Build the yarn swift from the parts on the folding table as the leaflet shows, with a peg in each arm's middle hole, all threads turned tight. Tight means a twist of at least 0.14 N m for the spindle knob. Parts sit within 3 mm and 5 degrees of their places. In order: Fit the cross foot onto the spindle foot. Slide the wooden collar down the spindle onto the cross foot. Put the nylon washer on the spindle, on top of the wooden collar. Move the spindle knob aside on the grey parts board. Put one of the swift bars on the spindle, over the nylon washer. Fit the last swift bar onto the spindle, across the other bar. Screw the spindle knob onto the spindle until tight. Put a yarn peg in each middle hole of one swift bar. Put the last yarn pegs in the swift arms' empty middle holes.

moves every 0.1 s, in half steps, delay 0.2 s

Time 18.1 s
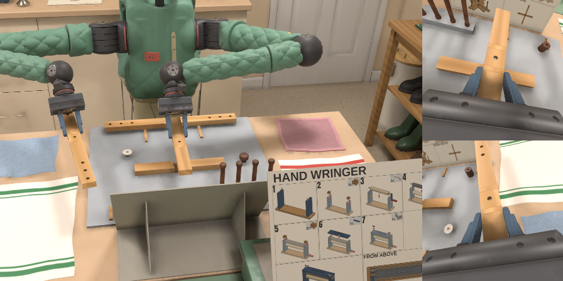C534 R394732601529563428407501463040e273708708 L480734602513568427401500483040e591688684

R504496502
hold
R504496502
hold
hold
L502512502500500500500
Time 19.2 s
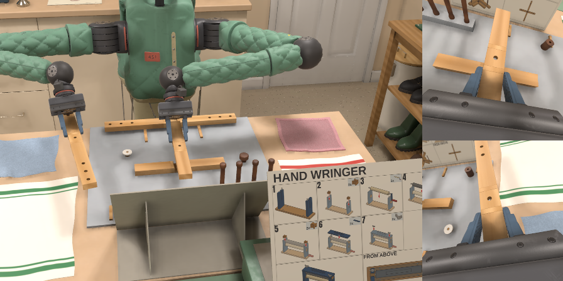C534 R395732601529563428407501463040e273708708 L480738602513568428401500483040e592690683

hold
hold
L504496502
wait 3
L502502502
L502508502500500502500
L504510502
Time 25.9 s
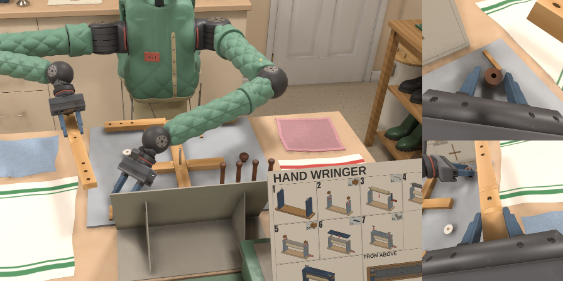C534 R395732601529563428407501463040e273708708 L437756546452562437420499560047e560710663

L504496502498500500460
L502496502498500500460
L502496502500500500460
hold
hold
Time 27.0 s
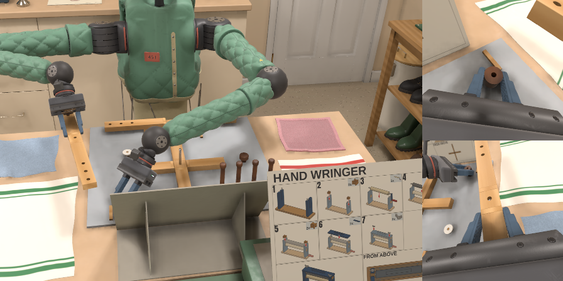C534 R395732601529563428407501463040e273708708 L437754546452562437420500560031e560708663

L539434545500496500500
L555430556500494500500
L558434562500494500500
L560444564500494500500
R500496502 L564456568e562476538
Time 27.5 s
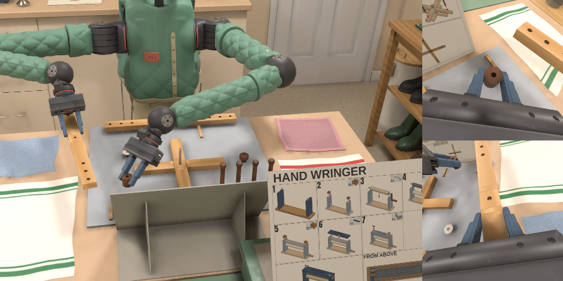C534 R395732601529563428407501463040e273708708 L446737555455561435418500557031e573698670

L568472572502496500500
L569486575502494500500
L569500577500494500500
L569506577500494500500e565506548
L569512575500494500500e563508550
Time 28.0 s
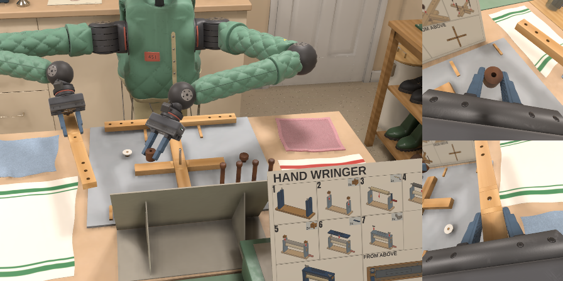C534 R395732601529563428407501463040e273708708 L463730573458561433415500553031e593694683

L566514570502496500500e557512548
L552516557502496500500
L539512543
L521506523
hold
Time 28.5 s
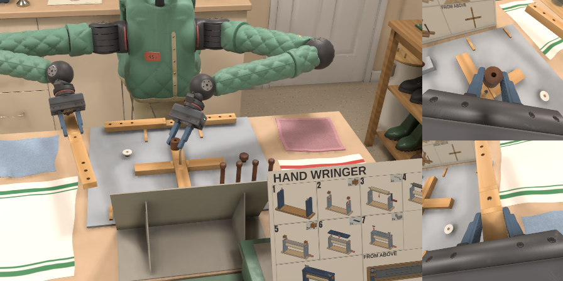C534 R395732601529563428407501463040e273708708 L479733590461561431413500549031e608696696

hold
L502502502500498500500
L504508504
L504512504
L502510502
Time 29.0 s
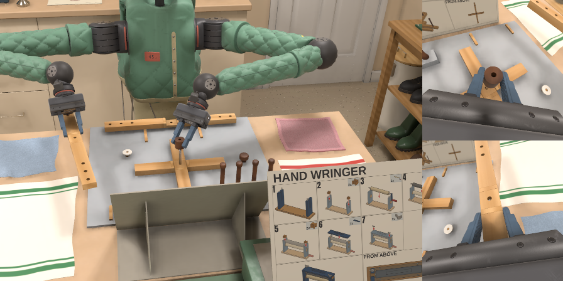C534 R395732601529563428407501463040e273708708 L480735592462562431413500549031e609697697

L502508502
L502504502
L502502504
L500500504
hold
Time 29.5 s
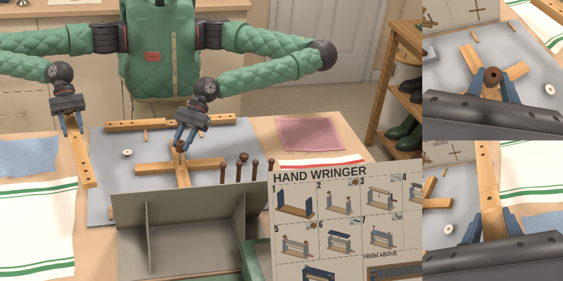C534 R395732601529563428407501463040e273708708 L480737592462562431413500549031e609699697

L502500502
hold
L500498504
L500498504
L502500502
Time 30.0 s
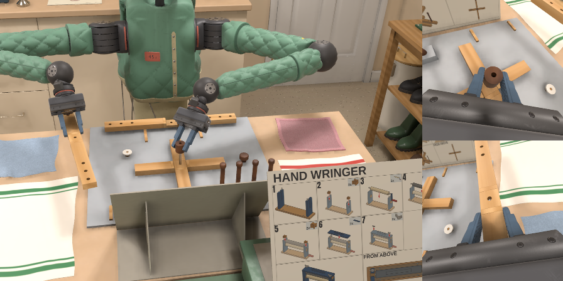C534 R395732601529563428407501463040e273708708 L480738592462562431413500549031e609699696

hold
hold
hold
L502518502e493508492
L502540502e493520490
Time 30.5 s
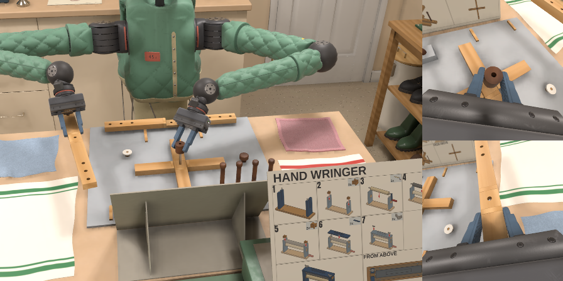C534 R395732601529563428407501463040e273708708 L480739592462562431413500549031e609699696

L502550502
L502546502
L502536504
L502520504
L500508504
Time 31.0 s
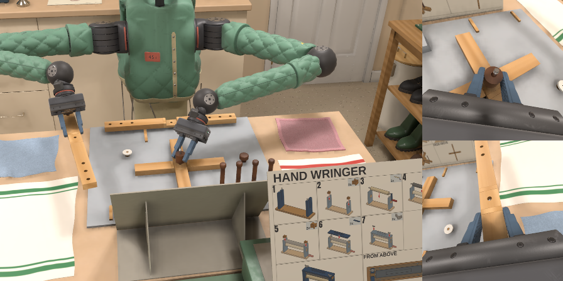C534 R395732601529563428407501463040e273708708 L480750592462562431413500549031e609705696

L500502502
hold
hold
L502498502500500500515
hold
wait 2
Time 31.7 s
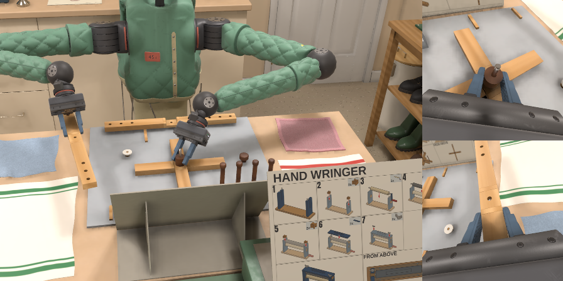C534 R395732601529563428407501463040e273708708 L480752592462562431413500549031e609707695

hold
hold
L504490504
L505482508e498486500
L509468515e504480506
L511452521
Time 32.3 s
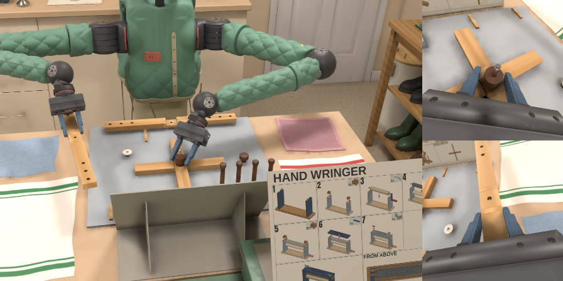C534 R395732601529563428407501463040e273708708 L481751592462562431413500549046e610705696

L503434522500502500500
L485416519502506498500e490456497
L459412517502510498500e475448484
L434420524500514500500e460456471
L414444533500514500500e450466461
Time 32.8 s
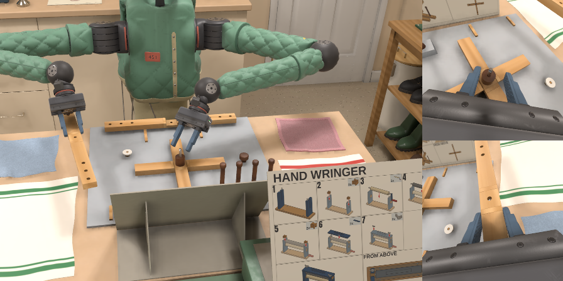C534 R395732601529563428407500463040e273708708 L479735597460562433414500551046e609695698

L404472536502512498500e445478452
L399502538502512498500e439494446
L399524538500512500500e437510444
L408542534500512500500e441522446
L414558533502512500500e441536446
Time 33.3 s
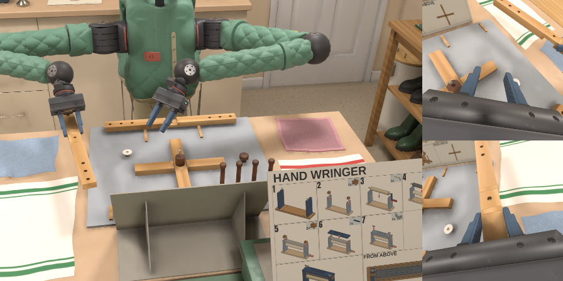C534 R395732601529563428407501463040e273708708 L455727605453564439421501561046e596689687

L430560528502510500500e451540455
L449552521500508500500e462534466
L471534514500506500500
L490514507
hold
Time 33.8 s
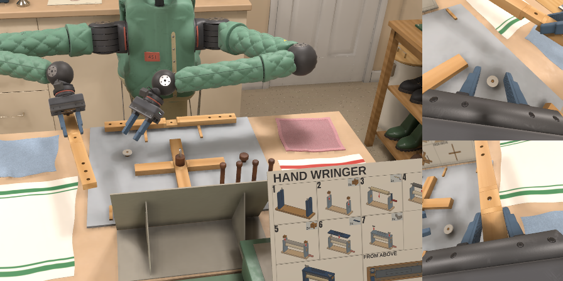C534 R395732601529563428407501463040e273708707 L436742611448564444426500568046e585696677

hold
hold
L498524500
L496550498
L494558496e487542485
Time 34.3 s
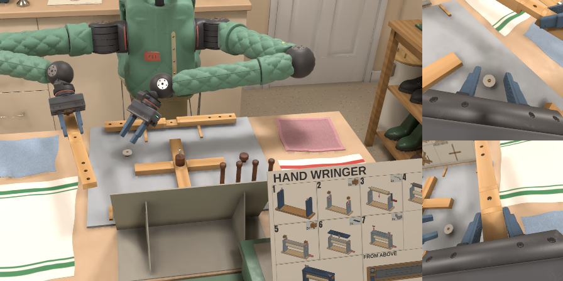C534 R395732601529563428407501463040e273708708 L435745611448565444427500568046e585698677

L496548496e487534487
L498526500
hold
L502498504
L502498504500500500460
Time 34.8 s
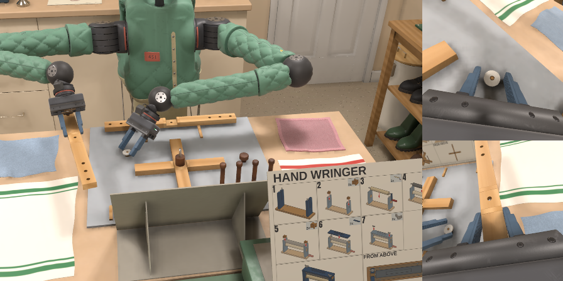C534 R395732601529563428407501463040e273708708 L434755610448564444427500568046e583704675

L502498502500500500460
L502496502500500500460
hold
L502496502500500500469
hold
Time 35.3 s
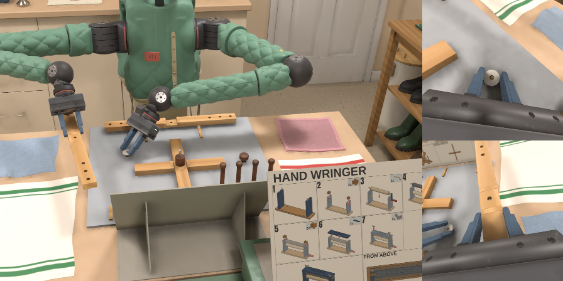C534 R395732601529563428407501463040e273708708 L434755610448565444427500568030e584704675

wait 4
L500488504
L500476504
L502458502
L506446500e498468504
L531432490500494500500e513460515
L559424480500488500500e532458528
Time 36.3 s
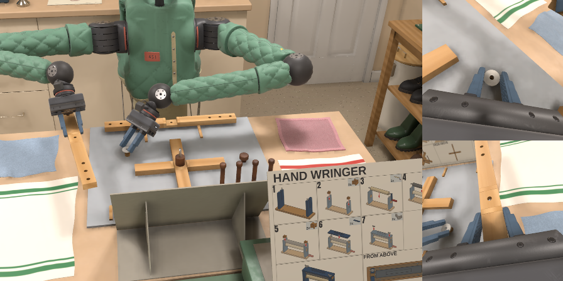C534 R395732601529563428407501463040e273708708 L434750610448565444427500568030e584700676

L584424471500486500500e542464537
L594434468500484500500e546474539
L602456464500484500500e548490539
L605480463500486500500e550504539
L609502461500486500500e548518537
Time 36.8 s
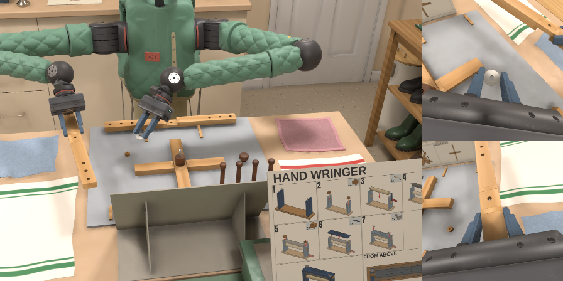C534 R395732601529563428407500463040e273708708 L452732603454565439420500560030e596690686

L605514463500486500500e542522533
L588516470498488500500e532518526
L566514478498490500500e523518517
L535508490
L512502499
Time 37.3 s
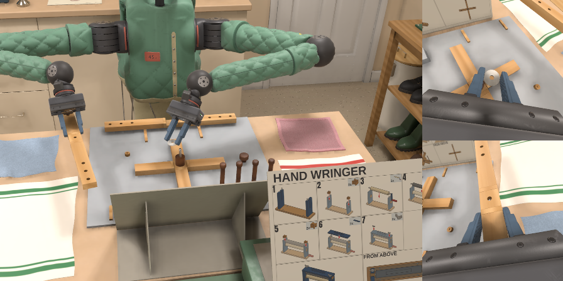C534 R395732601529563428407500463040e273708708 L478734594462564434413500550030e607694696

hold
hold
L502502502502500500500
L502510502
L502512502
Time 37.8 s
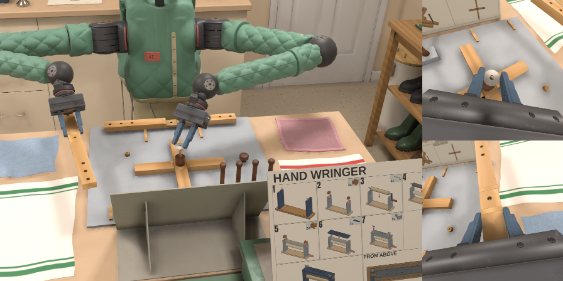C534 R395732601529563428407501463040e273708708 L481735593463565433413500549030e608694697

L502512504
L502508502
L502504502
L502500504
L500500504
